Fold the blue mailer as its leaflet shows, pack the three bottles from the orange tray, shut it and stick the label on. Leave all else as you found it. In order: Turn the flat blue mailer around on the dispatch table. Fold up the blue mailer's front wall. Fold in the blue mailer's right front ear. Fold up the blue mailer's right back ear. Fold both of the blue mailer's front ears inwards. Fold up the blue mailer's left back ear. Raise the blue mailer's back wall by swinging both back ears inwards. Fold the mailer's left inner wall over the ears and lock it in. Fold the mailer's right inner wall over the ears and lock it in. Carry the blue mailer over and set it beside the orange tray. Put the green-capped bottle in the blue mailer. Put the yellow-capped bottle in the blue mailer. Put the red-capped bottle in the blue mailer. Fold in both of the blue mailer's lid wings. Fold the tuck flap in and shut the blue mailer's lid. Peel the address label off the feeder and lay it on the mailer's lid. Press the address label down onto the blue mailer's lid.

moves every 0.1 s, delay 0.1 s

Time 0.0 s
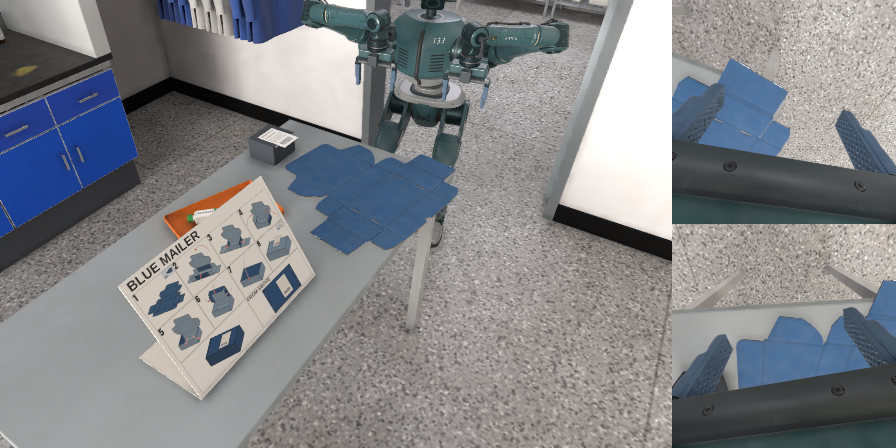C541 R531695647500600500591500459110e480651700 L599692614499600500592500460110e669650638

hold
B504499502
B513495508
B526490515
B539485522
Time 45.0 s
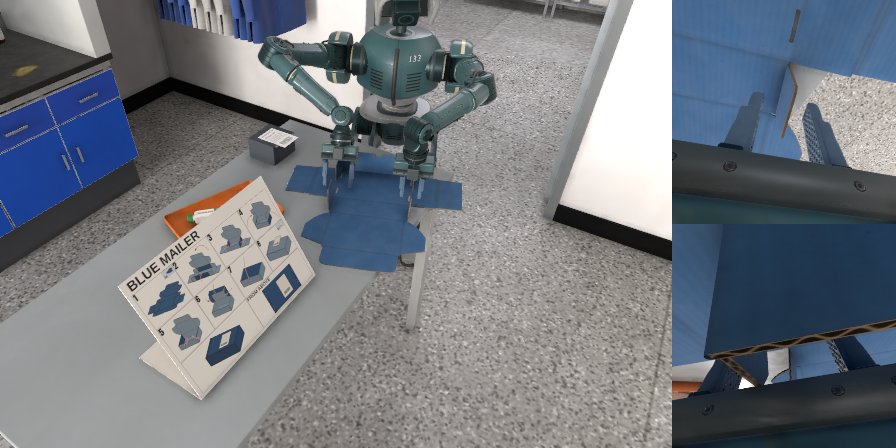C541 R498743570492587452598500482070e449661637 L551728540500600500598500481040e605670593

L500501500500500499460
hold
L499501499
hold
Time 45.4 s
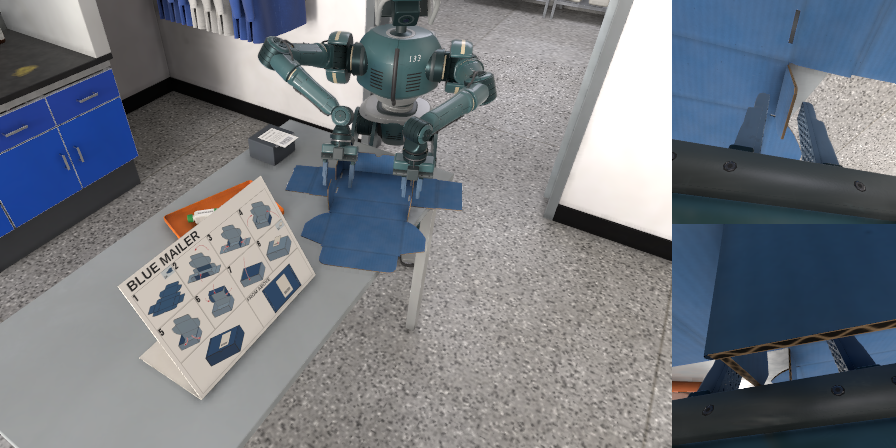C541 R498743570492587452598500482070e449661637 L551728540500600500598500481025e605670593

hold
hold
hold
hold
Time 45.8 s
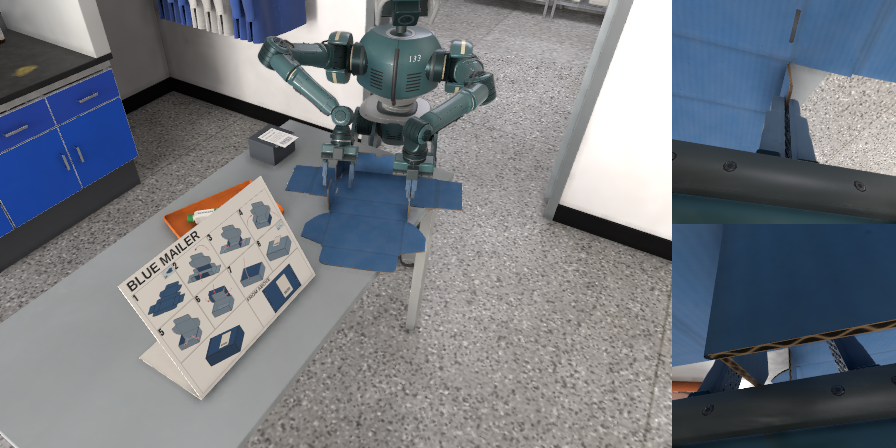C541 R498743570492587452598500482070e449661637 L551728540500600500598500481002e604670593

L500500502493500501500
L501499506485500503500
L501499508483500504500e534479507
L501499508483501503500
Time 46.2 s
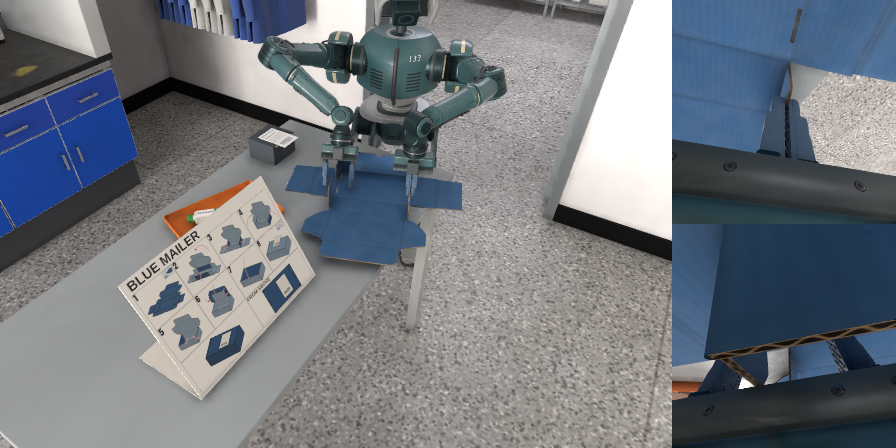C541 R498743570492587452598500482070e449661637 L552727542497599485598500481002e612667593

L500500509483501503500
L501501509484501503500
L501502509484501503500
L501503510484501503500
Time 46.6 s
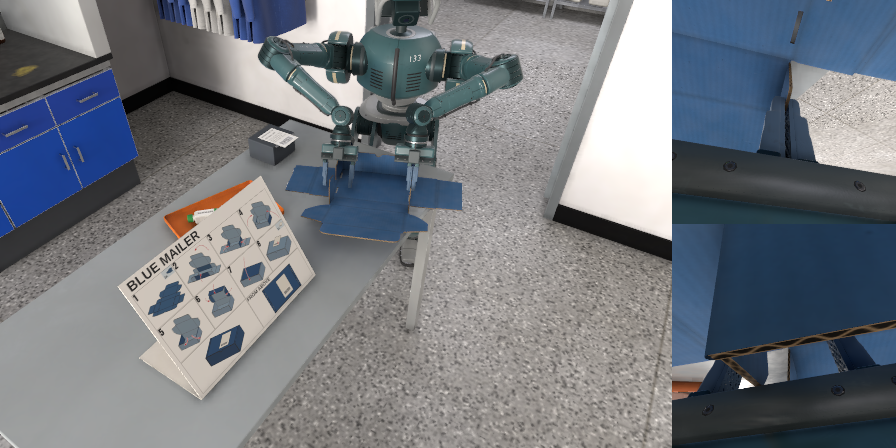C541 R498743570492587452598500483070e449661637 L552726546493591460598499481002e622659597

L501504510484501503500
L500506510485501503500
L499508511489499501500
L498510511493497499500
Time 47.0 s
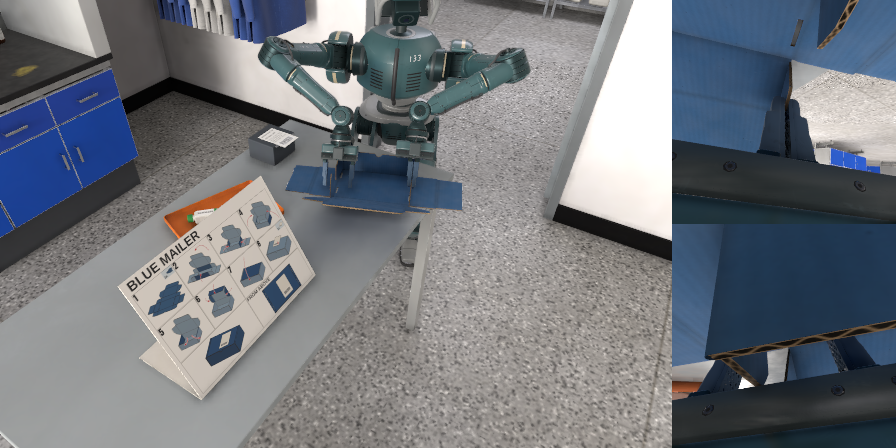C541 R498743570492587452598500483070e449661637 L553726550488577437598499481002e627656599

L497512513498494497500
L496515515502492496500e477499496
L496518516504489497500
L496520516506488498500
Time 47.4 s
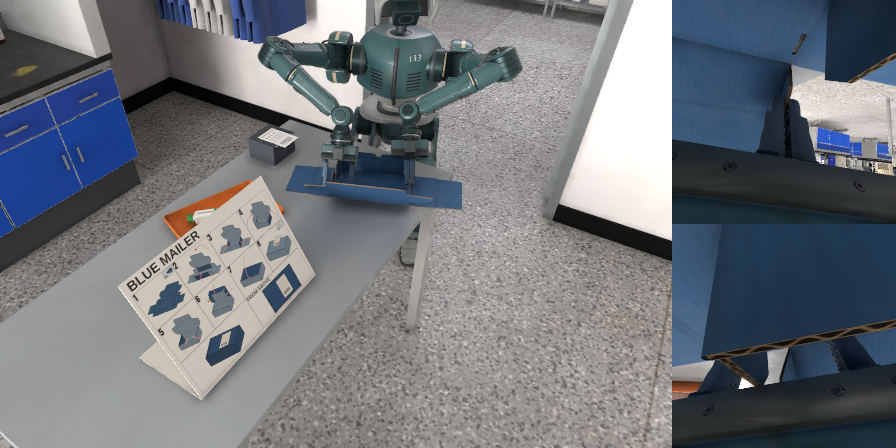C541 R498743570492587452599500483070e449661637 L552728554499571429599494492003e621655599

L496522514509488502500
L496523514512489505500
L497524512514493509500
L498523509513497511500
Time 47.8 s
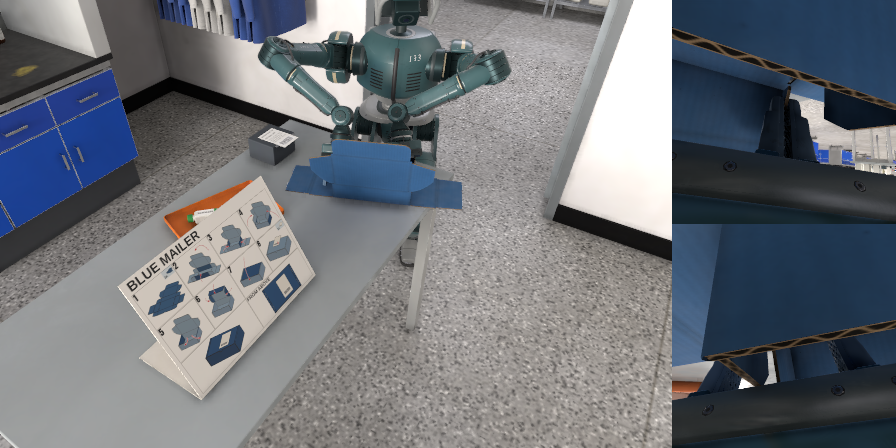C541 R498743570492587452599500483070e449661637 L551733561509576436600495508003e612656597

L500518504509499508500
hold
L498506496503500503500
hold
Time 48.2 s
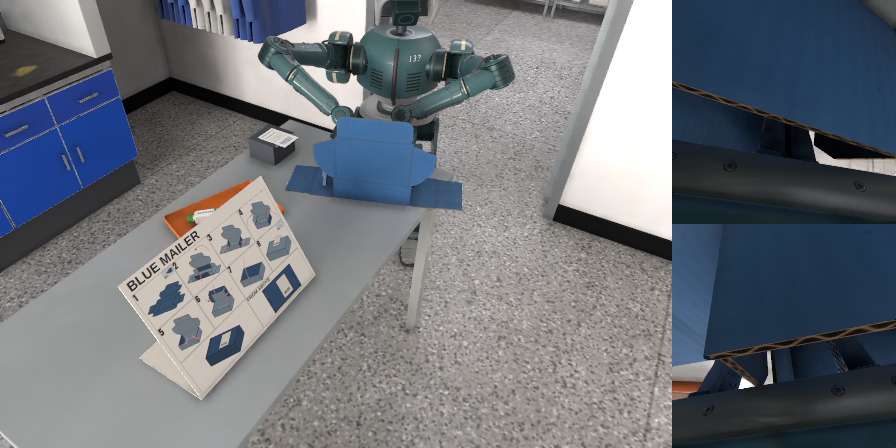C541 R498743570492587452598500482070e449661637 L551737563505582443600501509002e616659596

hold
R499506500
R499503499499500501460
R500502499499500501460
R500502499499500500460
